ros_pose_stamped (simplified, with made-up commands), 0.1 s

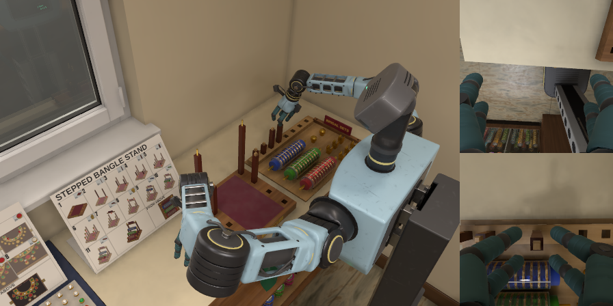R 593 -427 155, 31 -2 -95, -6 -100 0, 30, tips 19 -23 131, 19 23 131, -19 23 131, -19 -23 131. L 368 299 256, 0 0 -100, 0 -100 0, 112, tips 19 66 131, 19 -66 131, -19 -66 131, -19 66 131. Base. Camera -126 751 1174, 48 -57 -66, -76 -65 0
right_pose: {position: {x: 0.5928, y: -0.4266, z: 0.1547}, orientation: {x: 0.987, y: -0.031, z: 0.157, w: 0.003}}
right_gripper: {position: 0.0295}
right_thumb: {thumb_x: 0.0186, thumb_y: -0.0228, thumb_z: 0.1311}
right_index: {index_x: 0.0186, index_y: 0.0229, index_z: 0.1313}
right_middle: {middle_x: -0.0186, middle_y: 0.0227, middle_z: 0.1307}
right_ring: {ring_x: -0.0186, ring_y: -0.0228, ring_z: 0.1305}
left_pose: {position: {x: 0.3677, y: 0.2994, z: 0.2560}, orientation: {x: 1.000, y: 0.000, z: -0.001, w: 0.000}}
left_gripper: {position: 0.1117}
left_thumb: {thumb_x: 0.0186, thumb_y: 0.0661, thumb_z: 0.1310}
left_index: {index_x: 0.0186, index_y: -0.0662, index_z: 0.1310}
left_middle: {middle_x: -0.0186, middle_y: -0.0662, middle_z: 0.1310}
left_ring: {ring_x: -0.0186, ring_y: 0.0662, ring_z: 0.1310}
base: {forward: 0.0000, left: 0.0000, turn_left: 0.000}

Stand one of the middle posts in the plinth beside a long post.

right_pose: {position: {x: 0.5944, y: -0.4266, z: 0.1519}, orientation: {x: 0.987, y: -0.031, z: 0.157, w: 0.004}}
right_gripper: {position: 0.0298}
right_thumb: {thumb_x: 0.0186, thumb_y: -0.0231, thumb_z: 0.1314}
right_index: {index_x: 0.0186, index_y: 0.0232, index_z: 0.1313}
right_middle: {middle_x: -0.0186, middle_y: 0.0226, middle_z: 0.1308}
right_ring: {ring_x: -0.0186, ring_y: -0.0227, ring_z: 0.1306}
left_pose: {position: {x: 0.3677, y: 0.2993, z: 0.2560}, orientation: {x: 1.000, y: 0.000, z: -0.001, w: 0.001}}
